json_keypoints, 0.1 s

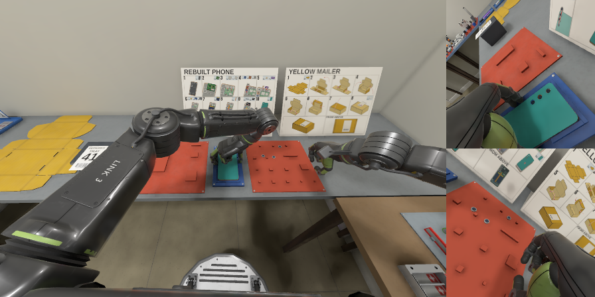R 426 -310 62, 0 0 -100, 100 4 0, 10, tips 17 30 106, 18 65 107, 6 43 75, -10 40 66, -21 39 59. L 476 -9 24, -4 0 -100, 3 -100 0, 81, tips 15 0 124, 24 -96 126, 6 -96 125, -10 -42 58, -22 -41 52. Base. Camera 102 -1 487, 69 2 -73, 3 -100 0
{"right": {"points": [426.6, -310.4, 182.4, 411.5, -311.0, 62.5, 441.3, -309.8, 62.4], "thumb": [17.3, 29.5, 106.0], "index": [17.7, 65.2, 107.4], "middle": [6.2, 43.5, 74.5], "ring": [-9.7, 40.3, 65.6], "little": [-20.9, 39.0, 59.2]}, "left": {"points": [480.1, -8.8, 143.4, 476.8, -59.3, 23.5, 474.2, 41.6, 23.5], "thumb": [14.6, 0.3, 124.4], "index": [23.5, -95.6, 126.2], "middle": [6.2, -95.7, 125.2], "ring": [-9.9, -42.1, 57.6], "little": [-21.7, -41.0, 52.3]}, "base": [0.0, 0.0, 0.000]}

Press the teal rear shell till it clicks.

{"right": {"points": [426.5, -310.3, 182.5, 411.2, -310.9, 62.5, 441.5, -309.6, 62.4], "thumb": [17.3, 29.4, 106.0], "index": [17.6, 65.2, 107.3], "middle": [6.2, 43.5, 74.6], "ring": [-9.7, 40.4, 65.0], "little": [-20.6, 39.0, 59.2]}, "left": {"points": [480.1, -8.8, 143.5, 476.8, -60.4, 23.6, 474.1, 42.6, 23.6], "thumb": [14.7, 2.7, 124.4], "index": [23.5, -95.6, 125.1], "middle": [6.1, -96.0, 125.2], "ring": [-9.9, -40.1, 64.6], "little": [-20.7, -38.0, 56.3]}}
